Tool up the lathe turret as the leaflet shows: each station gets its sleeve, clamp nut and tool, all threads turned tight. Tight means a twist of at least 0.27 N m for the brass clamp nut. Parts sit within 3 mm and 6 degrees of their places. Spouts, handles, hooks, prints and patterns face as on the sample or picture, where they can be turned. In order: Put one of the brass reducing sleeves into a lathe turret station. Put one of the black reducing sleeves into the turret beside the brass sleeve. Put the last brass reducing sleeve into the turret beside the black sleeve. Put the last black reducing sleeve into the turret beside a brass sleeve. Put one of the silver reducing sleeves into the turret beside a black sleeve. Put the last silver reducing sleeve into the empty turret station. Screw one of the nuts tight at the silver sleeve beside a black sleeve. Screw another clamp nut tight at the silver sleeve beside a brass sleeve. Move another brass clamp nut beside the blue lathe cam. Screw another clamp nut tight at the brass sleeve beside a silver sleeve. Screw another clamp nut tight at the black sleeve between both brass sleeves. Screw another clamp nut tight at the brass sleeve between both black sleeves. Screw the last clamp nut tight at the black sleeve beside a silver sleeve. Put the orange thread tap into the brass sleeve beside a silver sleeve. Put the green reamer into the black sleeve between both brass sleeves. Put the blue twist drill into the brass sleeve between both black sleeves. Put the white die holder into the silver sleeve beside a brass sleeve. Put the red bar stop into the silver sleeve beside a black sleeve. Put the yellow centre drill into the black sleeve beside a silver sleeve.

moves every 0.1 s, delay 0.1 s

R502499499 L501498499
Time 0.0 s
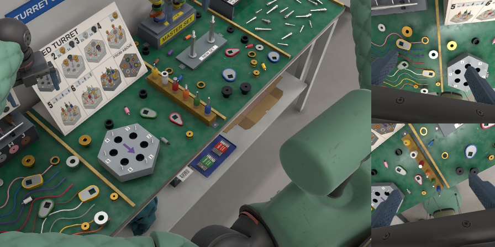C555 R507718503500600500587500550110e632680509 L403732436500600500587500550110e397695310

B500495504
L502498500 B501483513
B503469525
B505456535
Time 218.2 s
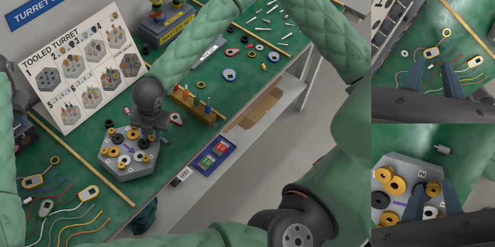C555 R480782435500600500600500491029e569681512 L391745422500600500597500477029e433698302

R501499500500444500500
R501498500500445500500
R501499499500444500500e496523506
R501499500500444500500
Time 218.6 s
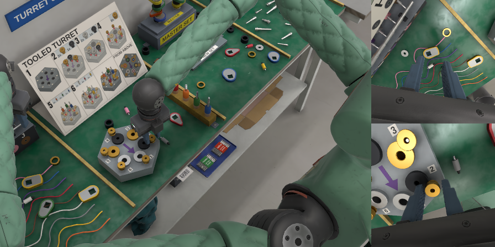C555 R480782435500600500573500568029e570690516 L391745422500600500597500477029e433698302

R501499499500444500500e496518503
R501499500500445500500
R501498500500444500500
R502499500500443500500e496520503
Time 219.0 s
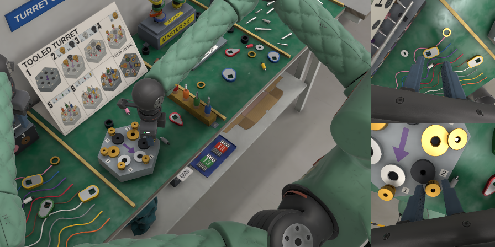C555 R480782435500600500498500600029e570696518 L391745422500600500597500477029e433698302

R502498500500449500500
R501498500500467500500
hold
R501499499500498501500
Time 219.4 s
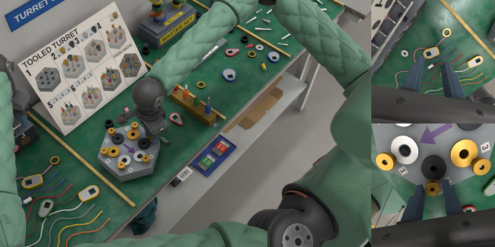C555 R480782435500600500442500582029e570702520 L391745422500600500597500477029e433698302

hold
hold
R501498500500500500471
hold
hold
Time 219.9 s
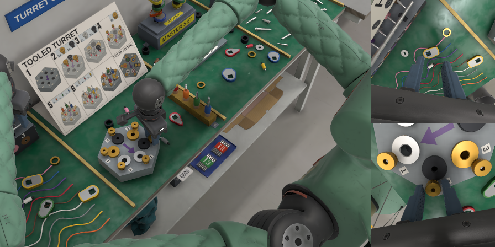C555 R480782435500600500442500581029e570702520 L391745422500600500597500477029e433698302

hold
R501499500500504500500
R501499500500524500500e496497496
R501499500500544500500
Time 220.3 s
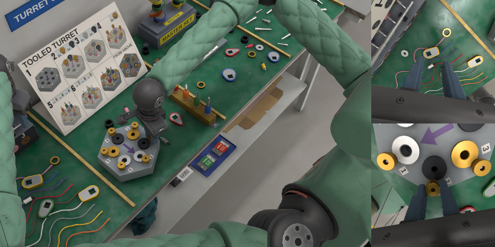C555 R480782434500600500443500582022e570702520 L391745422500600500597500477029e433698302

R501499500500553500500
R501499500500555500500e496491494
R501499500500555500500
R501499500500557500500e496489493
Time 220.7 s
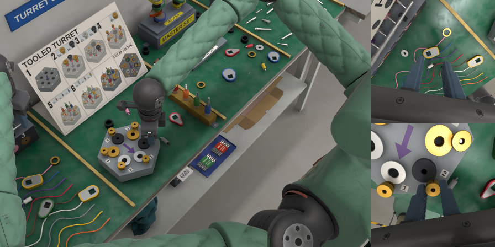C555 R480782434500600500523500597022e570695518 L391745422500600500597500477029e433698302

R501499500500556500500
R501499501500555500500e496488492
R501499501500557500500
R501499501500555500500
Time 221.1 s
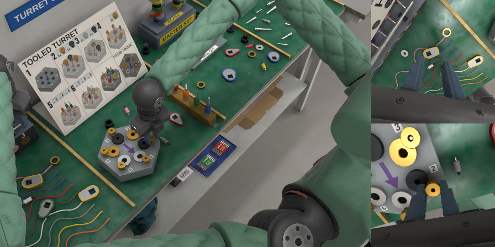C555 R480782434500600500588500548022e569688515 L391745422500600500597500477029e433698302

R501499501500555500500e496486490
R502499501500555500500
R502499501501555500500
R502499501501556500500e494483486
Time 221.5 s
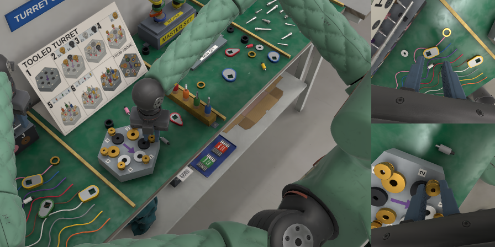C555 R480782434500600499595500468022e569680511 L391745422500600500597500477029e433698302

R502499501501556500500
R502499500501555500500e493482483
R502499501500556500500
R502499500500556500500e493480480
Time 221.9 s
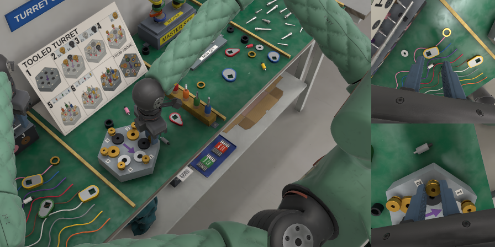C555 R480782434500600500549500413022e569672506 L391745422500600500597500477029e433698302

R502499501501556499500
R502499500500556499500
R502499500500555500500e493479474
R502499500501556500500
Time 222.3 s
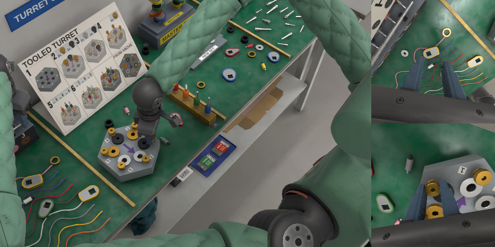C555 R480782434500600500469500405022e568662498 L391745422500600500597500477029e433698302

R502499500501555500500
R502499500500555500500
R502499500500557500500
R502499500500556500500
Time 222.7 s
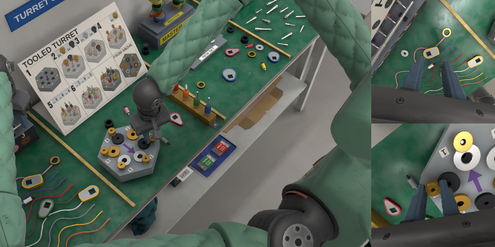C555 R480782434500600500405499469022e567647481 L391745422500600500597500477029e433698302

R502499500500555500500e489481458
R502499500501551500500
R502499500501533499500
hold
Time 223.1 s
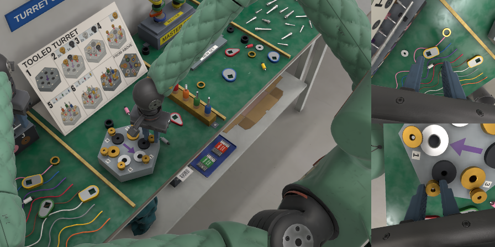C555 R480782434499600500407500538022e566639468 L391745422500600500597500477029e433698302

R502499500500502500500
hold
hold
R501499500500499500510
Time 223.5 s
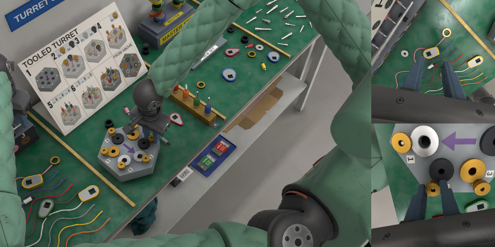C555 R480782434500600500412500548022e566637465 L391745422500600500597500477029e433698302

R501499500500499500507
hold
R502499500500500500500
R502498500500496500500
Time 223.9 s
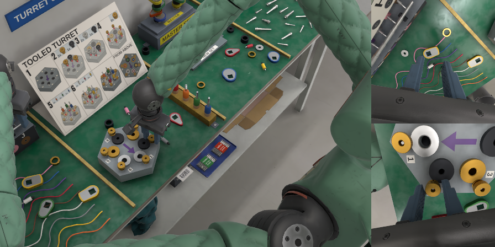C555 R480783435500600500412500548029e565637465 L391745422500600500597500477029e433698302

R501498500500477500500
R501499500500456500500
R501500500500446500500
R501499500500445500500
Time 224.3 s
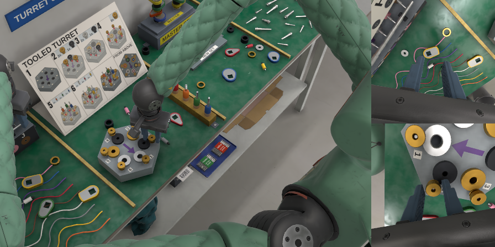C555 R480783435500600500400500506029e567644477 L391745422500600500597500477029e433698302

R501498500500444500500
R501498499500445500500
R501499499500445500500
R501499500500444500500
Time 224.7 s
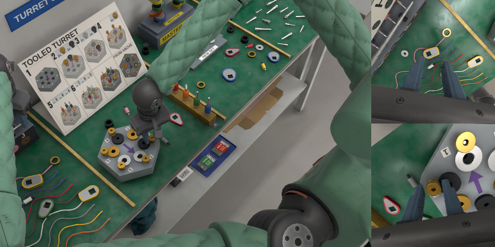C555 R480782434500600500429501430029e568656492 L391745422500600500597500477029e433698302

R501499500500445500500
R502499500500445500500e497532523
R502499500499444500500
R501498499499445500500e497531519
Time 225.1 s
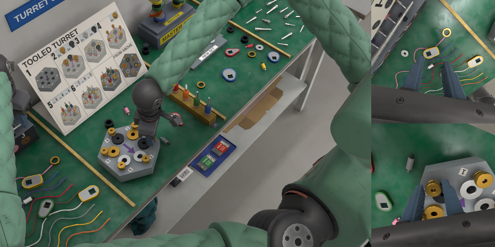C555 R480783435500600501493501400029e568665501 L391745422500600500597500477029e433698302

R501499500500444500500
R501499500500445501500
R502499499500444500500e497529514
R501498500500444500500
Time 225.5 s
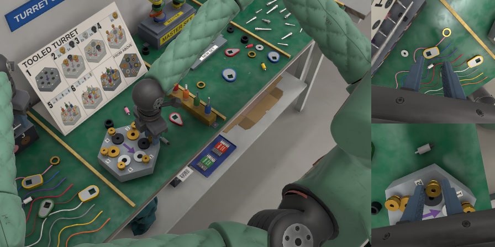C555 R480783435500600500569500428029e569676509 L391745422500600500597500477029e433698302

R501498499500443500500e496525509
R501499500500445500500
R501499500500445500500e497522508
R502499500500445500500
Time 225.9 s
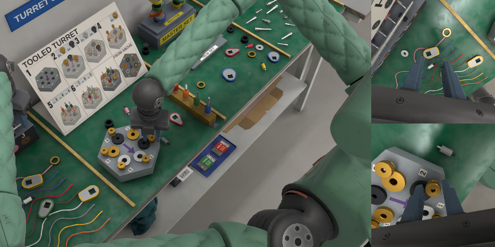C555 R480782434500600500600500503029e569685514 L391745422500600500597500477029e433698302

R501498500500444500500
R501499500500444500500e496524506
R501499500500445500500
R502499499500445500500e496518503
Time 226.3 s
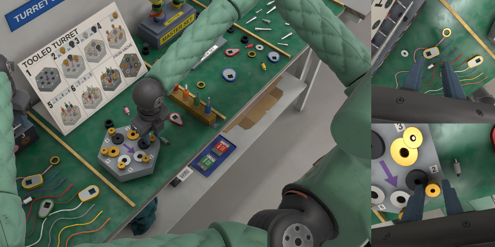C555 R480782435500600500565500576029e570693517 L391745422500600500597500477029e433698302

R501499499500443500500
R501498500500444500500
R502499500500444500500e497517503
R501499500500448500500
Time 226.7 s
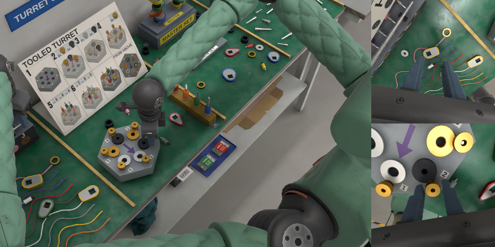C555 R480782434500600500488500599029e570699519 L391745422500600500597500477029e433698302

R501498500501467500500
R501499500500489501500
hold
R502498500500500500500
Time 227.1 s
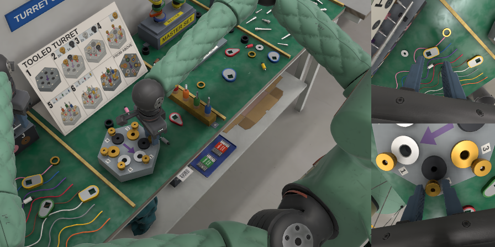C555 R480783435500600500442500581029e570702520 L391745422500600500597500477029e433698302

hold
R501498500500500500471
R501499500
hold
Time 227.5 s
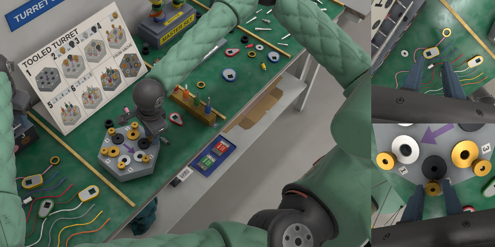C555 R480782435500600500442500581029e570702520 L391745422500600500597500477029e433698302

hold
hold
hold
R501499500500504500500
R501499500500523500500
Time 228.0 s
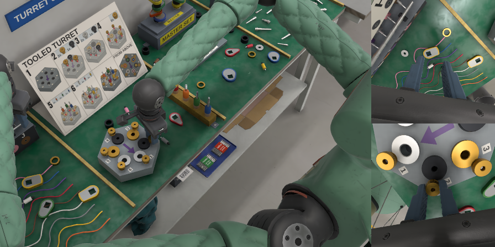C555 R480783435500600500442500582021e570702520 L391745422500600500597500477029e433698302

R501499500500544500500e496494495
R501499500500555500500
R501499500500556500500e496491494
R501499500500556500500
